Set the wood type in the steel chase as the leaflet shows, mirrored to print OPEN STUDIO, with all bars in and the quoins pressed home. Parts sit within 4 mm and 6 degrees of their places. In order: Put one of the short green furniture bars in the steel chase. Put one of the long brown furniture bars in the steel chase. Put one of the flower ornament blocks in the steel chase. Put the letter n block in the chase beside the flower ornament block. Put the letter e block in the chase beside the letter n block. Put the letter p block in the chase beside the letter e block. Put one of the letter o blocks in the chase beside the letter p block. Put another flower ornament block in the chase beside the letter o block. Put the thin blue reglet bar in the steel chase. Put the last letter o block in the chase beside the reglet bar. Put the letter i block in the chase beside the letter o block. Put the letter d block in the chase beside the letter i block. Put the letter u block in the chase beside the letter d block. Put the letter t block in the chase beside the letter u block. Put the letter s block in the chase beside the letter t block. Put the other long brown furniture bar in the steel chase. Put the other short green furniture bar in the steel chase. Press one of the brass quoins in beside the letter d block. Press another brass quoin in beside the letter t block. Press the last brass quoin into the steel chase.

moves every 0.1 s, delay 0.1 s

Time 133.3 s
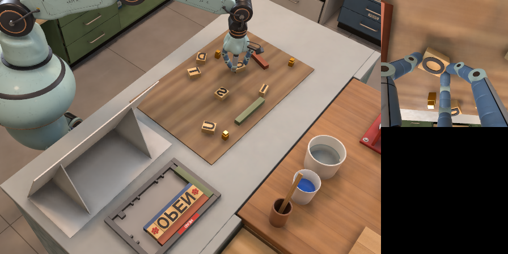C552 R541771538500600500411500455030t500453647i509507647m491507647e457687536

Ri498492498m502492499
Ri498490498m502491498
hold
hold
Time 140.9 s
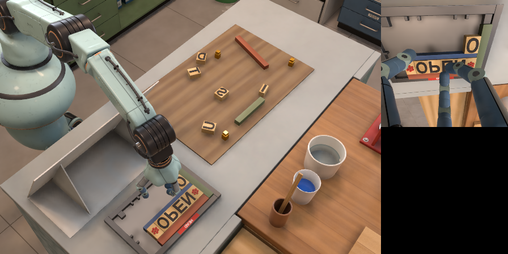C552 R485754399506600503593493536036t500441646i509505646m491505646e427680464

R482497483497469504500
R489499489498482502500
R496500496500494501500
hold
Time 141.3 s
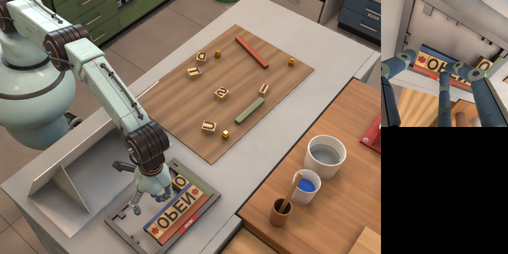C552 R478753393500600501570499572036t500441646i509505646m491505646e425684460

hold
B501500501
B508502507
B521505518
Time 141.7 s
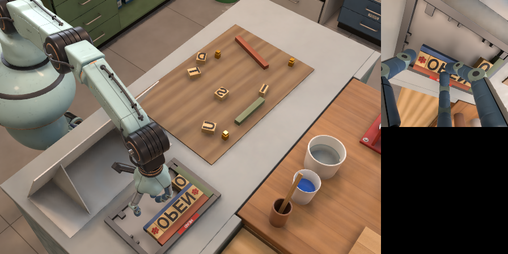C552 R478753393500600501569499572036t500441646i509505646m491505646e425686460

B535509531
B546512541
B553514547
R500499501499500500500 B555515548
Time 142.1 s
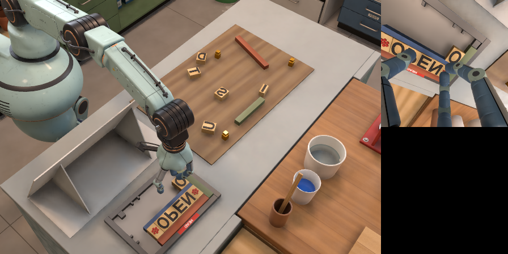C552 R496753415500600501563499578036t500441646i509505646m491505646e436686478

B553515547
B547513542
B536509532
B522505521
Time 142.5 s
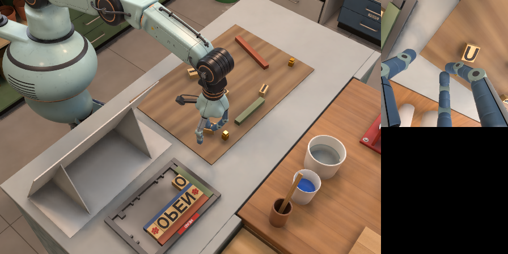C552 R519753457500600500551500586036t500441646i509505646m491505646e452685510

B508501508
B506497501
B515491499
B527486499
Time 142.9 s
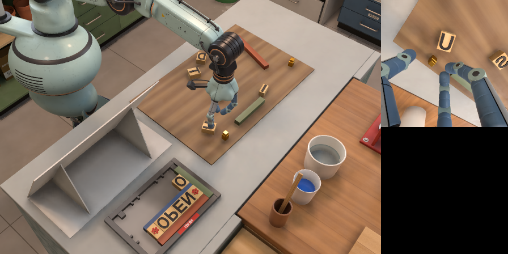C552 R525753468500600500548500588036t500441646i509505646m491505646e456685520

R504500505 B538480500
B546476500
B552473500
B555472499
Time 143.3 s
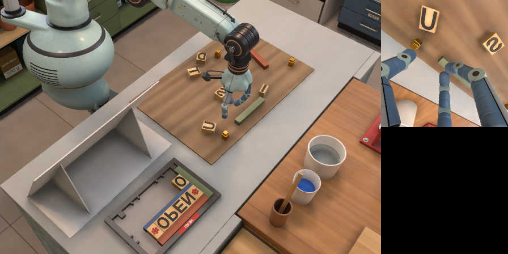C552 R538753479500600500548500588036t500441646i509505646m491505646e469685531

B556471499
B555471500
B553472500
B548476500
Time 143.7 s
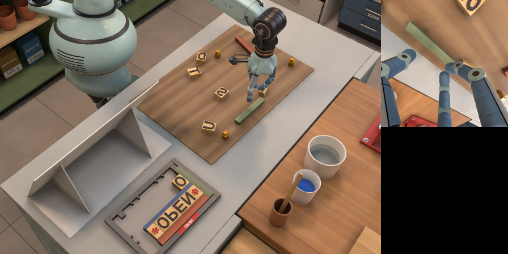C552 R559753497500600500548500588036t500441646i509505646m491505646e490685548

B540479500
B531484500
B521489499
B510494500
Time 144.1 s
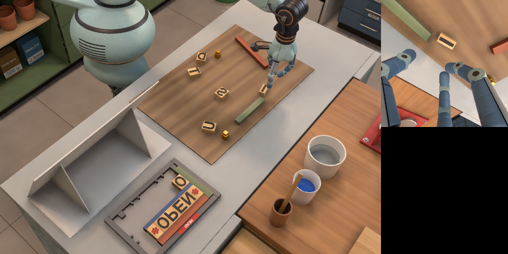C552 R576753511500600500548500588036t500441646i509505646m491505646e506685562

hold
hold
hold
hold
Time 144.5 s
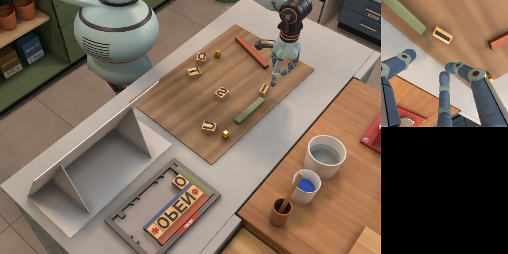C552 R577753512500600500548500588036t500441646i509505646m491505646e508685563

hold
hold
hold
R492507505
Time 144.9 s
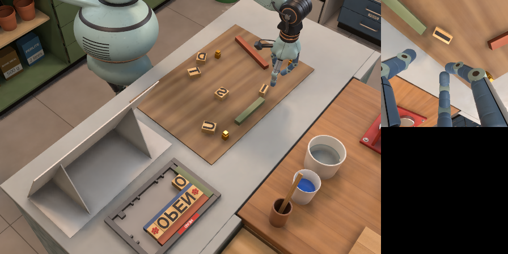C552 R577753512500600500548500588036t500441646i509505646m491505646e508685563

R484515511500499500500
R482515512
R485512510
R491507506
